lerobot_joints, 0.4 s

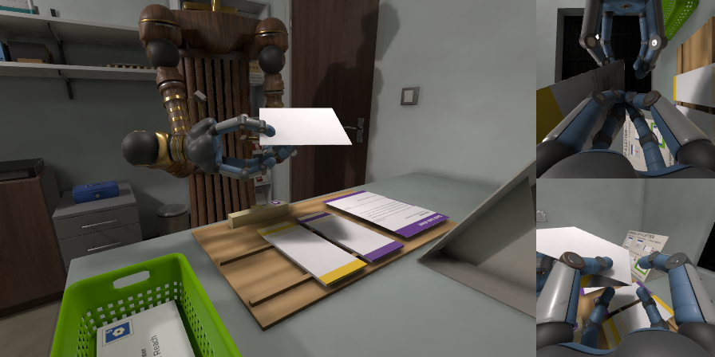R joints -19 23 36 91 76 -90 64, 761 -60 248, 33 94 0, 67 -23 -71, 69, tips 0 -44 179, 45 0 179, 0 45 179, -45 0 179. L joints -40 -8 17 122 -10 -23 57, 696 11 244, 94 -34 4, -21 -68 -70, 0, tips 0 9 179, 10 -1 179, 0 -11 179, -10 -1 179. Torso joints 393. Base. Camera 1309 -275 330, -90 35 -26, 37 93 -2
{"right_j1.pos": -18.5, "right_j2.pos": 22.8, "right_j3.pos": 35.8, "right_j4.pos": 91.1, "right_j5.pos": 76.4, "right_j6.pos": -90.3, "right_j7.pos": 64.1, "right_grip.pos": 35, "right_thumb_x.pos": 0.0, "right_thumb_y.pos": -44.3, "right_thumb_z.pos": 178.8, "right_index_x.pos": 45.0, "right_index_y.pos": -0.3, "right_index_z.pos": 178.6, "right_middle_x.pos": -0.2, "right_middle_y.pos": 44.5, "right_middle_z.pos": 178.8, "right_ring_x.pos": -45.0, "right_ring_y.pos": 0.4, "right_ring_z.pos": 179.1, "left_j1.pos": -40.4, "left_j2.pos": -8.3, "left_j3.pos": 17.2, "left_j4.pos": 122.4, "left_j5.pos": -10.3, "left_j6.pos": -22.6, "left_j7.pos": 56.9, "left_grip.pos": 0, "left_thumb_x.pos": 0.0, "left_thumb_y.pos": 8.9, "left_thumb_z.pos": 178.8, "left_index_x.pos": 10.5, "left_index_y.pos": -0.7, "left_index_z.pos": 179.0, "left_middle_x.pos": -0.1, "left_middle_y.pos": -10.8, "left_middle_z.pos": 179.4, "left_ring_x.pos": -10.3, "left_ring_y.pos": -0.8, "left_ring_z.pos": 178.7, "t1.pos": 393.1, "forward.pos": 0.0, "left.pos": 0.0, "turn_left.pos": 0.0}

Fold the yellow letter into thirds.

{"right_j1.pos": -18.6, "right_j2.pos": 22.8, "right_j3.pos": 35.9, "right_j4.pos": 90.9, "right_j5.pos": 76.5, "right_j6.pos": -90.3, "right_j7.pos": 66.2, "right_grip.pos": 18, "right_thumb_x.pos": 0.0, "right_thumb_y.pos": -25.3, "right_thumb_z.pos": 178.9, "right_index_x.pos": 26.9, "right_index_y.pos": -0.3, "right_index_z.pos": 178.8, "right_middle_x.pos": -0.2, "right_middle_y.pos": 26.3, "right_middle_z.pos": 179.0, "right_ring_x.pos": -25.0, "right_ring_y.pos": 0.4, "right_ring_z.pos": 179.4, "left_j1.pos": -40.4, "left_j2.pos": -8.3, "left_j3.pos": 17.2, "left_j4.pos": 122.4, "left_j5.pos": -10.3, "left_j6.pos": -22.6, "left_j7.pos": 56.9, "left_grip.pos": 0, "left_thumb_x.pos": -1.0, "left_thumb_y.pos": -13.1, "left_thumb_z.pos": 163.3, "left_index_x.pos": -15.5, "left_index_y.pos": 0.3, "left_index_z.pos": 161.0, "left_middle_x.pos": 0.4, "left_middle_y.pos": 19.0, "left_middle_z.pos": 158.1, "left_ring_x.pos": 17.8, "left_ring_y.pos": 2.2, "left_ring_z.pos": 158.6, "t1.pos": 393.1, "forward.pos": 0.0, "left.pos": 0.0, "turn_left.pos": 0.0}
